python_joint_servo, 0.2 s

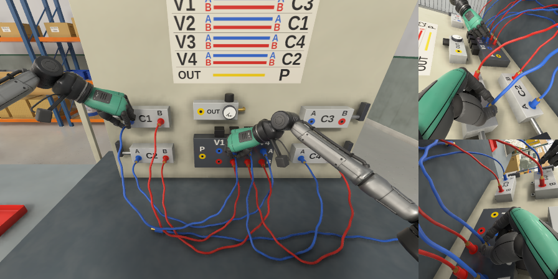R joints 72 31 -53 76 80 -61 -70, 659 -91 167, 56 0 -83, -1 100 0, 0, tips 15 36 125, 16 57 126, 6 44 74, -10 40 66, -22 39 60. L joints 96 48 -69 63 111 -71 -89, 661 270 284, 56 0 -83, 1 100 0, 0, tips 15 -35 124, 17 -54 126, 6 -43 74, -10 -40 66, -21 -40 59. Torso joints 271. Base. Head 0 22. Camera 137 0 505, 89 0 -46, 0 -100 0
right.servo_j([1.257, 0.542, -0.922, 1.323, 1.399, -1.069, -1.218])
right.gripper.move(0.000)
right.move_thumb(0.015, 0.036, 0.125)
right.move_index(0.016, 0.057, 0.126)
right.move_middle(0.006, 0.044, 0.074)
right.move_ring(-0.010, 0.040, 0.066)
right.move_little(-0.022, 0.039, 0.060)
left.servo_j([1.671, 0.833, -1.205, 1.093, 1.939, -1.236, -1.554])
left.gripper.move(0.000)
left.move_thumb(0.015, -0.035, 0.124)
left.move_index(0.017, -0.054, 0.126)
left.move_middle(0.006, -0.043, 0.074)
left.move_ring(-0.010, -0.040, 0.066)
left.move_little(-0.021, -0.040, 0.059)
torso.move(0.271)
base.move(0.000, 0.000, 0.000)
head.move(0.002, 0.383)

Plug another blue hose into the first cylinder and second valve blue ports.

right.servo_j([1.269, 0.516, -0.920, 1.267, 1.407, -1.070, -1.252])
right.move_thumb(0.018, 0.063, 0.112)
right.move_index(0.022, 0.026, 0.111)
right.move_middle(0.006, 0.044, 0.071)
right.move_ring(-0.010, 0.040, 0.063)
right.move_little(-0.021, 0.039, 0.057)
left.servo_j([1.673, 0.800, -1.204, 1.033, 1.938, -1.245, -1.582])
left.move_thumb(0.020, -0.072, 0.105)
left.move_index(0.025, -0.015, 0.103)
left.move_middle(0.006, -0.043, 0.071)
left.move_ring(-0.010, -0.040, 0.063)
left.move_little(-0.020, -0.040, 0.056)
